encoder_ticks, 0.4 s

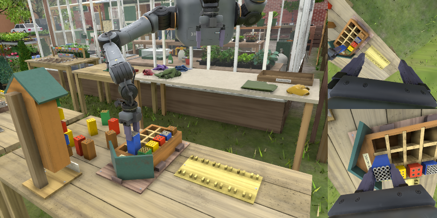R joints 60 56 -78 79 -73 -13 54, 482 -415 172, 0 0 -100, -82 58 0, 43. L joints 143 4 -109 117 -50 40 -152, 318 -40 527, 0 0 -100, 0 100 0, 94. Torso joints 736. Base. Camera 1383 -300 657, -93 3 -38, 5 100 -5
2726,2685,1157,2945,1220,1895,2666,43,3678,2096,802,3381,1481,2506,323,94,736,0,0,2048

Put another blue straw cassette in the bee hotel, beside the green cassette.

2704,2673,1152,2918,1253,1895,2645,33,3678,2096,802,3381,1481,2506,323,94,736,0,0,2048
